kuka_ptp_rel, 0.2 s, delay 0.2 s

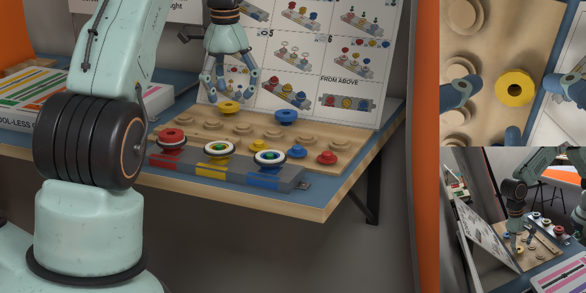R joints -27 34 77 -5 61 31, 501 266 913, -1 0 -100, 100 -3 -1, 67, tips 0 -41 146, 36 20 146, -36 21 146. Torso joints 212. Camera -546 -739 1431, 65 64 -41, 69 -72 -4

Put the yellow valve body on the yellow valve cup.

PTP_REL {A1 0.03, A2 0.20, A3 -0.47, A4 0.07, A5 0.45, A6 -0.25}
GRIP(66.4)
